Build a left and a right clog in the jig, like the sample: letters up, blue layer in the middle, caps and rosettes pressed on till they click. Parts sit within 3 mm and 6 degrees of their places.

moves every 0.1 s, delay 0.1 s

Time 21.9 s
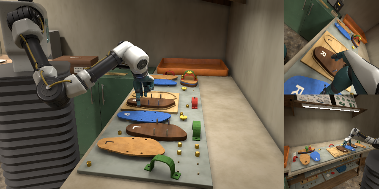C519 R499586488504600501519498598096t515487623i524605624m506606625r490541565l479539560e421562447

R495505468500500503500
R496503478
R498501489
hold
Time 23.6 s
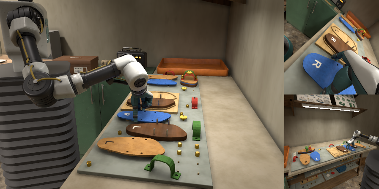C519 R496597473500600501519499598096t515487623i524605624m506606625r490541565l479539560e416557439

hold
Rt500509501i500496500m500494500
Rt500505501i500503499m500498500
Rt500513503i499500500m500495501r500500498l500500498
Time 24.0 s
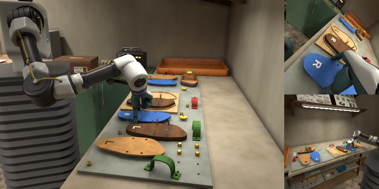C519 R496597473500600501519499598094t515492623i524599626m506602625r490541565l479539560e416557439

Rt501520503i499496501m500492501r500500497l501500497
Rt501521503i500495501m500490501
Ri500494502r500500497l501501497
Rt500518502r500500497
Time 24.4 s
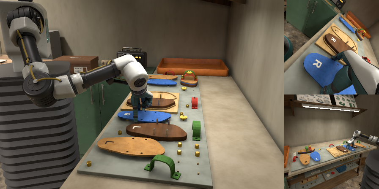C519 R496597473500600501519499598092t515494625i524600626m506602625r490541562l479540557e416557439

Rl500500498
Rm500489501r500500497l500500498
hold
R499494501r500501497l500501498
R499488501
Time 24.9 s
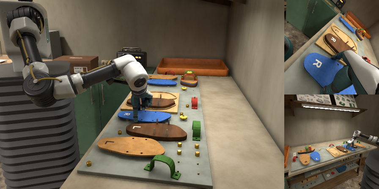C519 R496597473500600501519499598092t515495625i524600626m506603625r490540559l479540554e416557439

R499482501
R499478500r499501499l500501498
R499481501
hold
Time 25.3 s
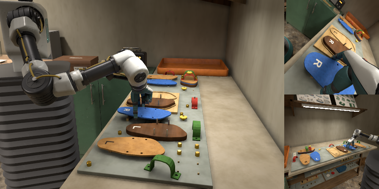C519 R496592473500600501519499598092t515495625i524600626m506603625r490541557l478541552e416554436

Rt499517502r500501499
R500498501
hold
R500497502
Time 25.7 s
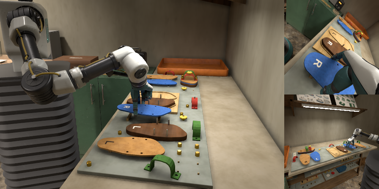C519 R496589473500600501519499598092t515495625i524600626m506603625r490543556l478542551e417553436

R500491508
R502485518
R506482532500500499500
R508484544499500498500
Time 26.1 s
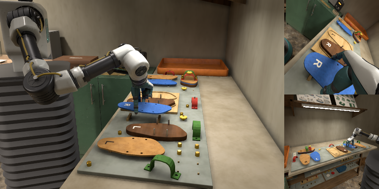C519 R497587476500600501519499598092t515495625i524600626m506603625r490543556l478542551e418554437

R510489553
R511494556499500498500
R511498555500500498500
R509499551500500498500
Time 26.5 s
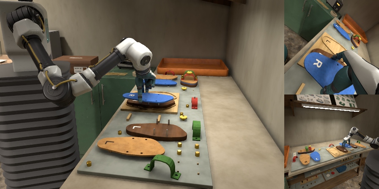C519 R501583494502600501519499598092t515495625i524600626m506603625r490543556l478542551e427565457

R507500540500500498500
R504500528
R502500514
hold
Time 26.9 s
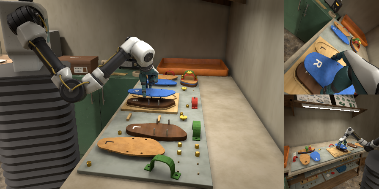C519 R505583511504600501519498598092t515495625i524600626m506603625r490543556l478542551e431571477

hold
hold
hold
R497499495
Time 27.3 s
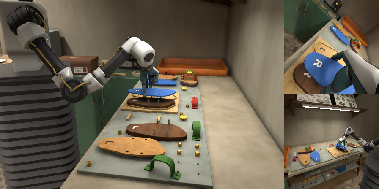C519 R505584512505600501519498598092t515495625i524600626m506603625r490543556l478542551e432571479

R496500490
R496501486
R497501487
R497502491
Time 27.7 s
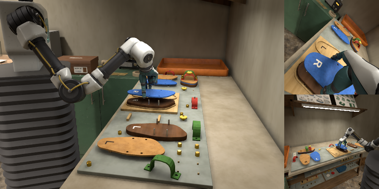C519 R504584509505600501519499598092t515495625i524600626m506603625r490543556l478542551e430571474

R498502496
R499503500
R499504501
R499505501
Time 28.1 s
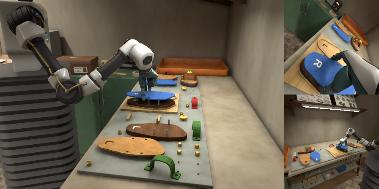C519 R504586506505600501519498598092t515495625i524600626m506603625r490543556l478542551e429571471

R499505500
hold
hold
hold
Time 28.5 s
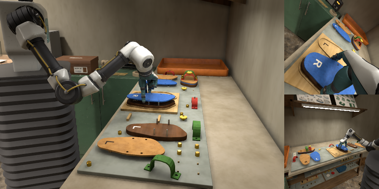C519 R504588506505600501519498598092t515495625i524600626m506603625r490543556l478542551e428571472

R499502501
R499506501
R498509501
R499508501
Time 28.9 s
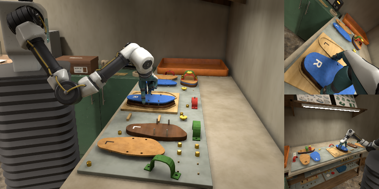C519 R504590506505600501519498598092t515495625i524600626m506603625r490543556l478542551e428572472

hold
R499500501
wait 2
R499499501t500508502i500497501m500494501
Rt501500500i500499500m500499500
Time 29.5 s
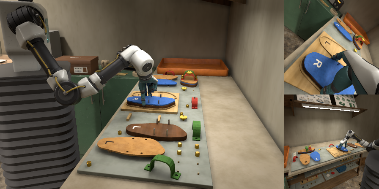C519 R504592506505600501519498598092t515495625i524600626m506603625r490543556l478542551e427572472

Rt500498500i500502499m500502500
Rt500497499m500503500
R499497500
R499495500
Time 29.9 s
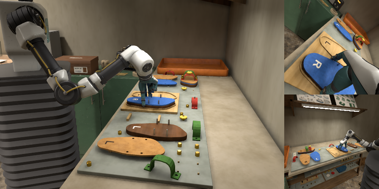C519 R504592506505600501519498598096t515490624i524599626m506605625r490543556l478542551e427572472

R499491500i500504499
R499486500
R499479501t500498500r500500501l500500501
R499475501i500503499r500500503l500499504
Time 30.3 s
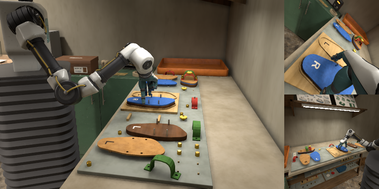C519 R504589506505600501519498598096t515490624i524602625m506606625r490543556l478542551e428572472

R498477501t500498500i500502499r500499504l500499503
R499482501499500501500i500502499r500498507l501498505
R498489501r500499504l500500503
R499494501i500504499r500501503l500500503
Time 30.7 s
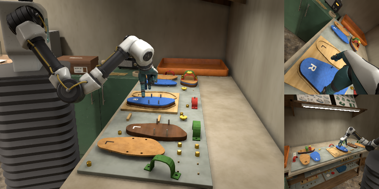C519 R504581506504600500519499598096t515488623i523601626m506606625r490541562l478540556e431569471

Rr500500502l500500502
Rr500500502
hold
R500499495r500499501l501500501
R501499486r500499501
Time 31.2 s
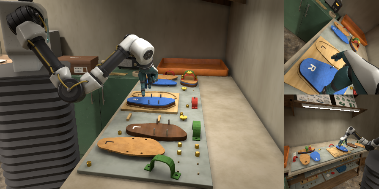C519 R504581506504600500519499598096t515488623i523604625m506606625r490541565l478540558e431569471

R502500471
R503501457501500500500r500500501l500499501
R504502446501499501500
R504502443
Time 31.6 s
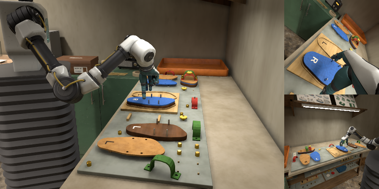C519 R505581496504600500519499598096t515488623i523605625m506606625r490540566l479540559e430565461

R505502442500500501500
R505502442
R505502442500500501500
R505503442
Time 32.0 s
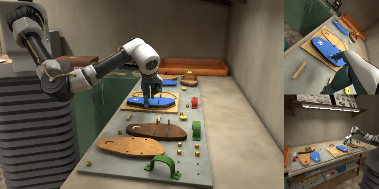C519 R507583470502600501519499598096t515488623i523605625m506606625r490540566l478539560e427552442

R505503443500500501500
R504504444
R503506455
R501512471
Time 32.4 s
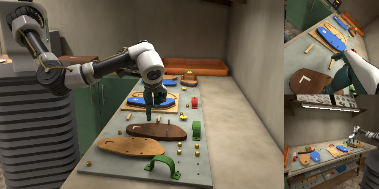C519 R508585450501600502519498598096t515488623i523605625m506606625r490540566l478539560e429547439

R500512488
R499507497
hold
hold
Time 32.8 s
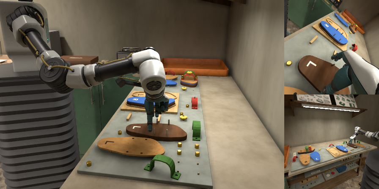C519 R509589442501600501519499598096t515488623i523605625m506606625r490540566l478539560e432545440

hold
hold
R499506502500500501500
R499514503
R499519504
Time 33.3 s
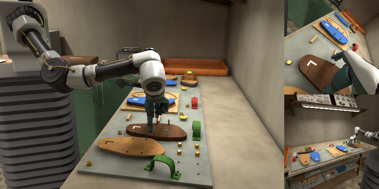C519 R509591442500600501519499598096t515488623i523605625m506606625r490540566l478539560e432546441

R498517502
R498510501
hold
hold
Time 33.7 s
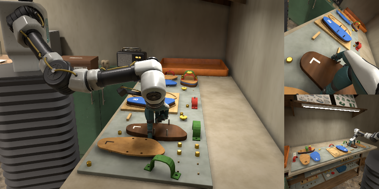C519 R509597442500600501519499598096t515488623i523605625m506606625r490540566l478539560e433548443

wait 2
Rt500507502i500495501m500495500
hold
Rt500502501i501500500
Rt501514504i500498501r500500499l501500499
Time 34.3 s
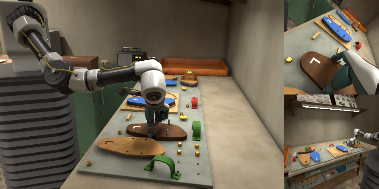C519 R509597443500600501519499598096t515488623i524602626m506603625r490540566l478539560e433548443

Rt501526505i500493502m500492501r500500497l501500497
Rt501535504i499486503m500486501
R498497501i499485503m500484501r500500497l501500497
R498491501t500530503i499484503m500483501r500500497l501500497
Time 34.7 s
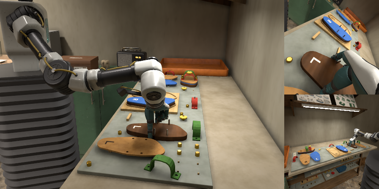C519 R509597442500600501519499598096t515492624i524603625m506604625r490540564l479539557e433548443

R498481501
R499468501r500500497l500500498
R499461501r500500497l500500498
R498462501
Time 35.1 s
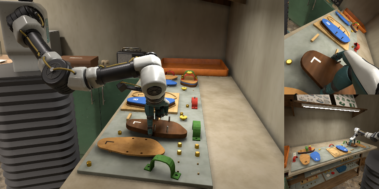C519 R509592443500600501519499598096t515492624i524602625m506604625r490540561l479539554e432546441

R498470501r500501497l500501498
R498483501
R499492501
Rr499501499l500501499
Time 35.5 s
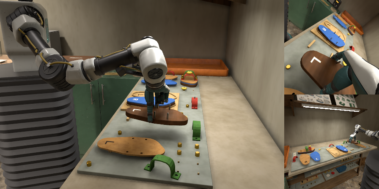C519 R509581443500600501519499598096t515492624i524602626m506604625r491541557l479540552e432543439

hold
hold
Rr500502499l500501500 B501503501
B504512502
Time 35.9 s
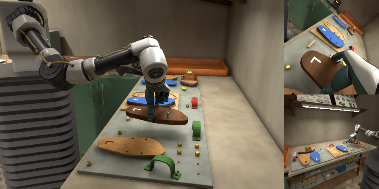C519 R509581443500600501519499598096t515492624i524602626m506604625r490542556l478541551e432543439

B509524505
B514537508
B518547511
B521555512
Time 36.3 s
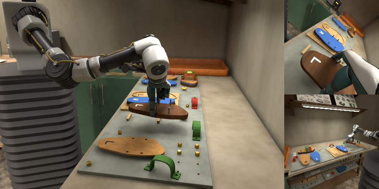C519 R512581457500600502517498599096t515492624i524601626m506604626r490543556l478542551e434543449

B522559513
B523561513
B522559513
B520554512
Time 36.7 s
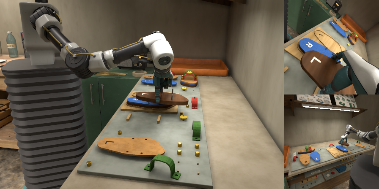C519 R518580489500600501513499599096t515492624i524602626m506604626r490543556l478542551e441543477

B517547510
B514536508
Rt499530503m500483501 B509524506
B504512503
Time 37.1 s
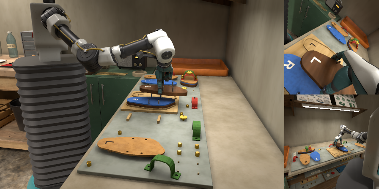C519 R521580513500600501511499599096t515492624i524602626m506604626r490543556l478542551e445543501

hold
hold
hold
hold
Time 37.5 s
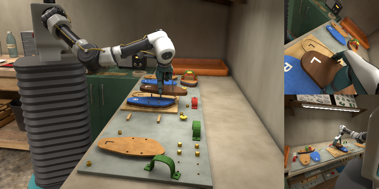C519 R521581513500600502510499599096t514492624i524601626m507604626r490543556l478542551e445542504

hold
hold
hold
hold
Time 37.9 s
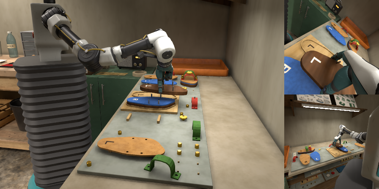C519 R522580515500600501510499599096t514492624i524601626m507604626r490543556l478542551e445543504

hold
hold
R495498509500501499500t501529503
R490498520500502498500
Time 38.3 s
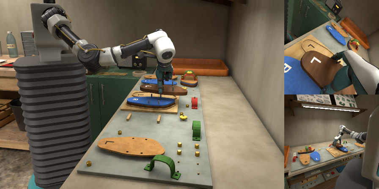C519 R522581515500600501510499599096t514492624i524601626m507604626r490543556l478542551e445543504

R483499532500503498500
R479500541500504497500
R479510542500504497500
R482520537500504498500
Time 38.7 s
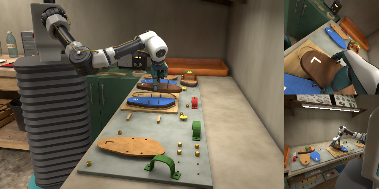C519 R516581528503600501515499599096t515492624i524601626m507604626r490543556l478542551e437545499

R487524526500503499500
R492520516500502499500
R496511508
hold
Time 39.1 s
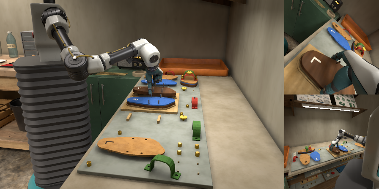C519 R512590537505600500518499598096t515492624i524601626m507604626r490543556l478542551e431550498

hold
hold
R499502501500500499500
R499505501500500498500
R499507501
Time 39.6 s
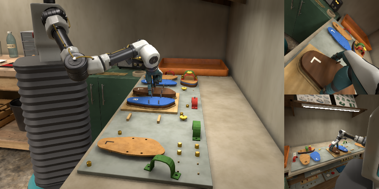C519 R512591537505600500518499598096t515492624i524601626m507604626r490543556l478542551e430551499

R499505500
hold
hold
hold
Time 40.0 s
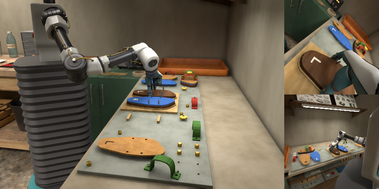C519 R512594537506600500518498598096t515492624i524601626m507603626r490543556l478542551e430553499

R499499501t500514503i499493502m499491501
R499500501t500499500i500499500m500499500
R499499501t500498499i500502499m500501500
Rt500498499i500503499
R499498500m500501500
R499496501i500501500
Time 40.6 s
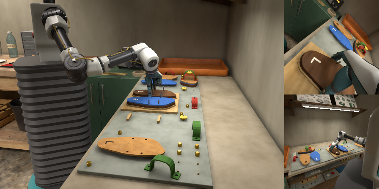C519 R512594537506600500518499598096t515489623i524604625m507605626r490543556l478542551e430553499

R499491501
R499484501
R499477500i500501500r500498504l501498502
R499473501m500501500l501497503
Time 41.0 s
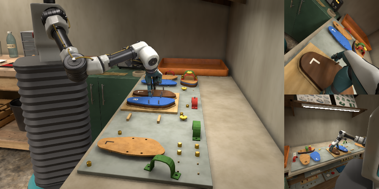C519 R512592537506600500518498598096t515488623i524605625m507605626r490543556l478542551e430551498

R499475501r500498507l500499504
R499481501t500499500r500500504l500499503
R499489501r500500504
Rl500500502
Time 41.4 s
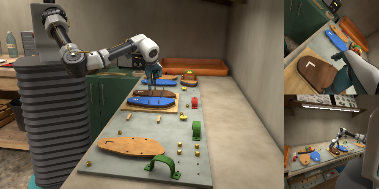C519 R512583537506600500518499598096t515488623i524604625m507606626r490541562l478540555e431546495

Rr500500502l500500502
Rr500500502
Rl501500502
R500499506r500499501
R501500515l501500502
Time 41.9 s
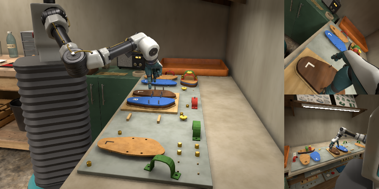C519 R512582537506600500518498598096t515487623i524604625m507606626r490541565l478539558e431546495

R502501528500500501500l500500501
R504502541
R506504551500500501500
R506504556500500501500
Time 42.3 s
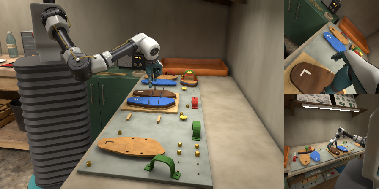C519 R513583546505600501518498598096t515487623i524604625m507606626r490540566l479539559e434554504

R506504558500501502500
R506504558
R506504557500500501500
R505504557500499501500
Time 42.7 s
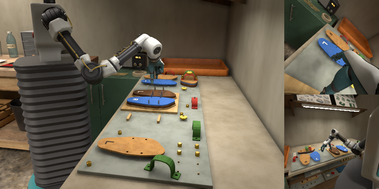C519 R517586571503600501519499598096t515487623i524604625m507606626r490540566l479539559e442568536

R505504555500500501500
R505504554500500501500
R504503547500500501500
R503501536
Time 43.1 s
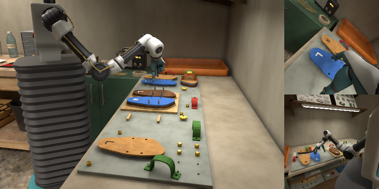C519 R520588589501600501519499598096t515487623i524604625m507606626r490540566l479539559e445569553

R502500521
R500499510
hold
hold
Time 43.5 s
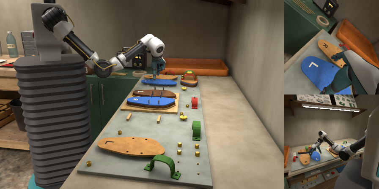C519 R521589600500600501519499598096t515487623i524604625m507606626r490540566l479539559e446568563

hold
R494506502500501500500t500504501i500498501m500499500
R489514504t500510503i500495502m500495501r500500498l500500498
R489519503500501500500t500504501i500498501m500498500r500501500l501500500
